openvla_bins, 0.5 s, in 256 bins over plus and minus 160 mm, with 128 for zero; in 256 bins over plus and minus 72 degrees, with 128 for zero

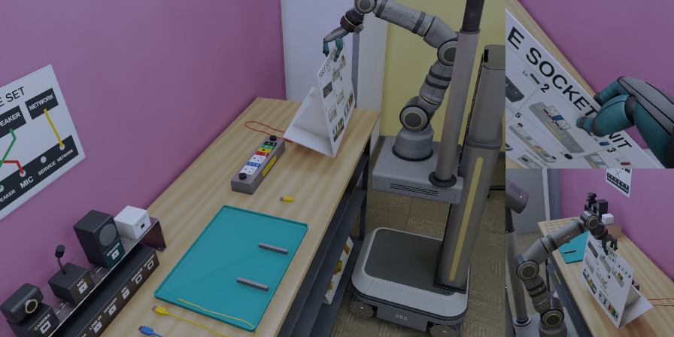R 279 -384 1503, 10 82 56, -93 -11 34, 0, tips 13 31 104, 17 43 105, 3 43 105. Base. Camera 900, -10 -83 -56

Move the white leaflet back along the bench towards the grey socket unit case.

127 143 110 128 128 128 0 128 128 128 128 128 128 128 128 128 128 128 128
